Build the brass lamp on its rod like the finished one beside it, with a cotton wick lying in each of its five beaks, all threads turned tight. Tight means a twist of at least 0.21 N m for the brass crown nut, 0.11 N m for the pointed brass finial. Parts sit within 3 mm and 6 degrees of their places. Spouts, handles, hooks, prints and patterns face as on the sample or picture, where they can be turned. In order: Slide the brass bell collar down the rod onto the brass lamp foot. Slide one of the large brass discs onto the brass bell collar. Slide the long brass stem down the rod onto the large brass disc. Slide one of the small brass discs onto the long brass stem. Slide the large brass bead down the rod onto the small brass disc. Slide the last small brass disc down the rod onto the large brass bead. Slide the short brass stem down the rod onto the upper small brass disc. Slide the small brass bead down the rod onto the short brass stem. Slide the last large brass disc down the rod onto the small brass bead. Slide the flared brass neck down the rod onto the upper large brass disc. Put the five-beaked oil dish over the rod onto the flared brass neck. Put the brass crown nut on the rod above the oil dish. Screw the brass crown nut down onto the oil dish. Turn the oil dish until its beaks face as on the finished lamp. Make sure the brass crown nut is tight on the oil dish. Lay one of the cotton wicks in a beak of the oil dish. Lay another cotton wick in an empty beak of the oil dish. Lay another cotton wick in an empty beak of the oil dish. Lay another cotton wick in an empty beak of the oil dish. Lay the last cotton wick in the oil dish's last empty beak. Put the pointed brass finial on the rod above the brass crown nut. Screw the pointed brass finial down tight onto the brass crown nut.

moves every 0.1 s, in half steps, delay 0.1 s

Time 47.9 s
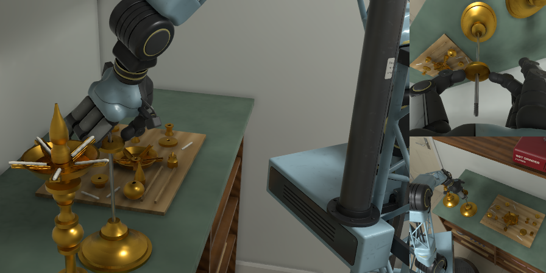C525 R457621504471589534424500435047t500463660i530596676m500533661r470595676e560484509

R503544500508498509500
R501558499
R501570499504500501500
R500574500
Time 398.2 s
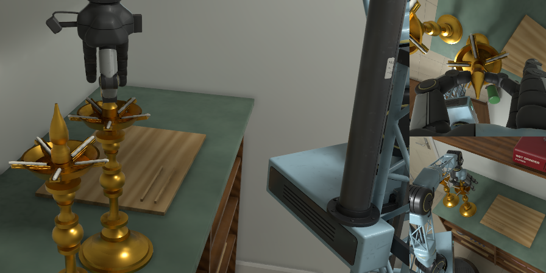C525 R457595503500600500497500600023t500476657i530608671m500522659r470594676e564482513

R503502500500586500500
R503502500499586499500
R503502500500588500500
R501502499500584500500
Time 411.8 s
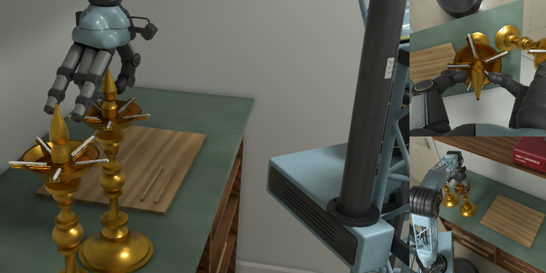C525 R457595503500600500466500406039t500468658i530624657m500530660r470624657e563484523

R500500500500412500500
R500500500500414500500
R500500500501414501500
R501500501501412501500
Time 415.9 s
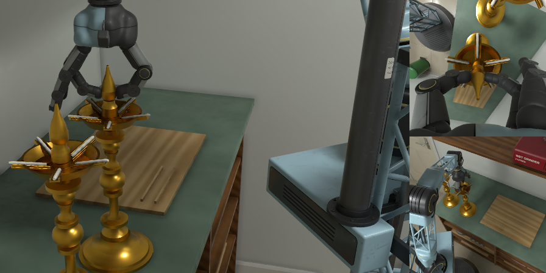C525 R457595503500600500400500510023t500476657i530596676m500522659r470594676e564483517

R501496499500586500500
R500498500500586500500
R501498499500584500500
R501496499500584500500
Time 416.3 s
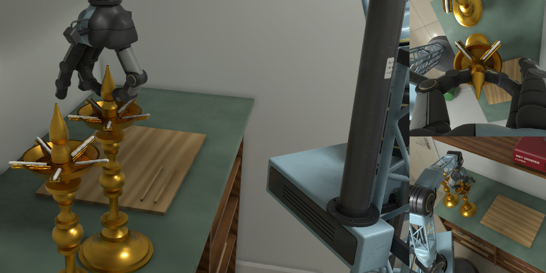C525 R457595503500600500426500567023t500476657i530596676m500522659r470594676e564482514

R500498500500586500500
R501498499500586500500
R501496499499584501500
R500496500499584501500
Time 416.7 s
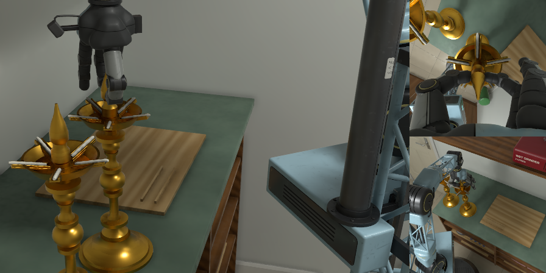C525 R457595503500600500480500598023t500476657i530596676m500522659r470594676e564482512

R501496501500586500500
R501498499499586499500
R503498500500584500500
R503496500500584500500
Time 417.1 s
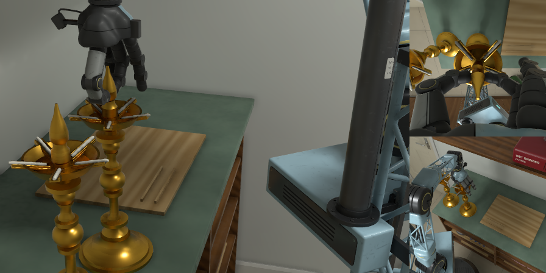C525 R457595503500600500534500594023t500476657i530596676m500522659r470594676e564482511

R501496499500580500500
R501498501499570501500
R503496500499552501500
R503496500500536500500
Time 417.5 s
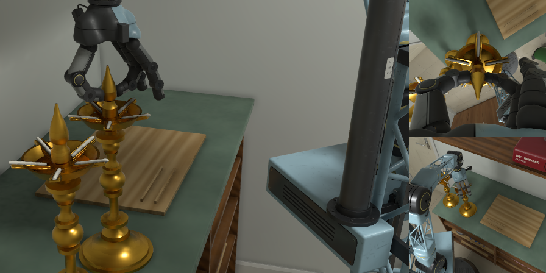C525 R457595503500600500583500556023t500476658i530596676m500522659r470594676e564482510

R501498501500518500500
hold
hold
R501496499500498500500t500510495m500484492
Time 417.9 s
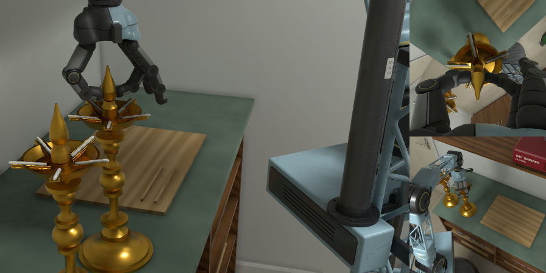C525 R457595503500600500589500546023t500476658i530596676m500522659r470594676e564482509

Rt500503499m500494498
R503498500500496500500t500499500m500499500
R503498500500494500500m500500499
R500498500500486500500t500500499m500500499
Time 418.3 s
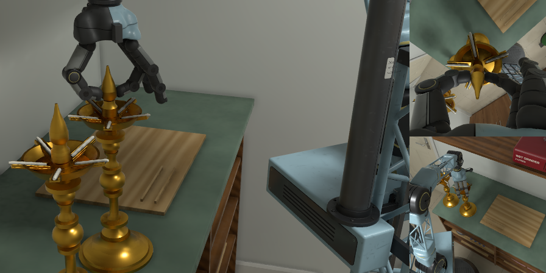C525 R457595503500600500588500548026t500474658i530596676m500523660r470594676e564482509

R500498500500474500500t500500499m500501499
R501500501501456501500t500497499m500502499
R501500501501438501500t500493501i500510495m500506500r500510495
R500500500500424500500t500492501i500517490m500507501r500517491
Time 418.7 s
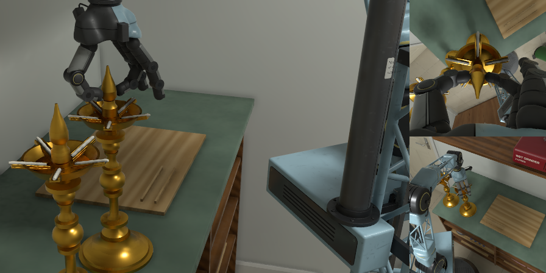C525 R457595503500600500569500573031t500471658i530598676m500526659r470596675e564482510

R500500500500418500500t500495500i500517490m500504501r500517491
R500500500500416500500t500499499i500515490r500516489
R501498499500416500500i500513490r500514489
R500498500500416500500t500501500r500511491
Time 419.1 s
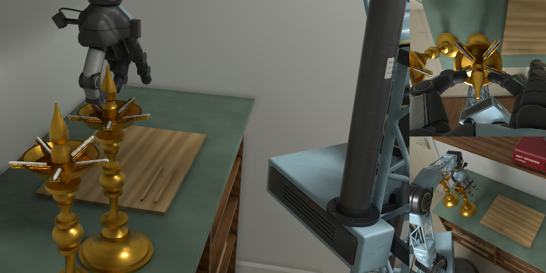C525 R457595503500600500514500599040t500467657i530618663m500530660r470617663e564482512

R501500501500416500500i500505495
R501500501500416500500i500505496r500504497
R501500501500416500500
R500500500500416500500
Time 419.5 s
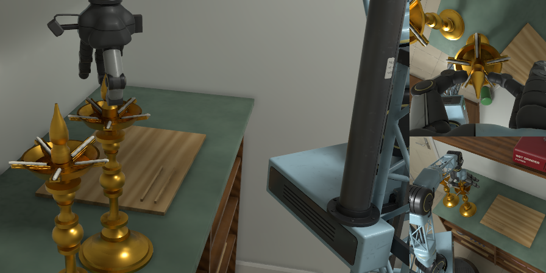C525 R457595503500600500453500588039t500468658i530621660m500530660r470625657e564482514

R501500499500416500500i500504496
R501498499500416500500
R501498501500414500500i500503497
R500500500500414500500i500503497
